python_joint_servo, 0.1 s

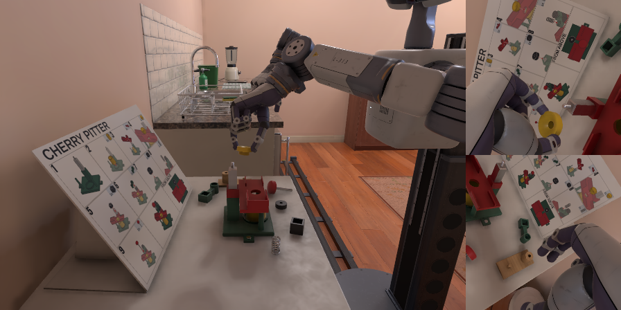R joints 98 31 -78 116 75 -78 52, 477 -1 233, 0 0 -100, 82 58 0, 62, tips 15 8 125, 24 85 126, 6 86 125, -10 40 66, -21 39 59. L joints 94 61 -82 119 58 -81 28, 555 277 205, 17 39 -91, -93 37 -1, 16, tips 15 -24 124, 15 -66 125, 6 -45 63, -10 -41 57, -21 -41 51. Torso joints 634. Camera 571 909 402, 2 -94 -33, -100 -1 -1
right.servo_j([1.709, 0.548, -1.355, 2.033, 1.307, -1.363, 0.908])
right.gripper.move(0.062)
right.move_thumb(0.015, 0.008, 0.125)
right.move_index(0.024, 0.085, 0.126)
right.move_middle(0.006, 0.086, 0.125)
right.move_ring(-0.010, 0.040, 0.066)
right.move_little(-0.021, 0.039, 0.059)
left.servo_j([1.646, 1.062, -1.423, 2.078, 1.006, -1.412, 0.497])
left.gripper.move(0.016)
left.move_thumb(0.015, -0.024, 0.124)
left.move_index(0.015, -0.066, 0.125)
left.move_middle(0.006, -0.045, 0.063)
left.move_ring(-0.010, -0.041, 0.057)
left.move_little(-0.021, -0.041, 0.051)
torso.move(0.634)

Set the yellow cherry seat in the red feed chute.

right.servo_j([1.708, 0.547, -1.356, 2.031, 1.306, -1.363, 0.908])
right.move_ring(-0.010, 0.040, 0.065)
right.move_little(-0.022, 0.039, 0.060)
left.servo_j([1.622, 1.070, -1.444, 2.194, 0.937, -1.451, 0.535])
left.gripper.move(0.001)
left.move_thumb(0.017, -0.048, 0.117)
left.move_index(0.019, -0.044, 0.117)
left.move_middle(0.006, -0.045, 0.062)
